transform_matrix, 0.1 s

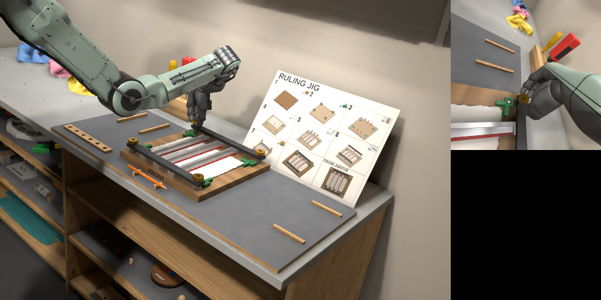R 725 15 840, -1 -2 -100, 43 90 -2, 23, tips 19 36 148, 31 78 150, 8 78 149, -14 49 79. Base. Camera -349 -937 1406, 72 55 -42, 64 -76 12
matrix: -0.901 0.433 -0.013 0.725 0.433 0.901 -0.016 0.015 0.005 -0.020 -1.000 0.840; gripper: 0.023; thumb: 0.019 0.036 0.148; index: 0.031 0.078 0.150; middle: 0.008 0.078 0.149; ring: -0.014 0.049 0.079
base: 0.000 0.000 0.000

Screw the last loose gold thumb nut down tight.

matrix: -0.712 0.702 -0.015 0.725 0.703 0.712 -0.008 0.016 0.005 -0.016 -1.000 0.840; gripper: 0.007; thumb: 0.020 0.046 0.145; index: 0.030 0.073 0.148; middle: 0.008 0.074 0.148; ring: -0.014 0.049 0.075
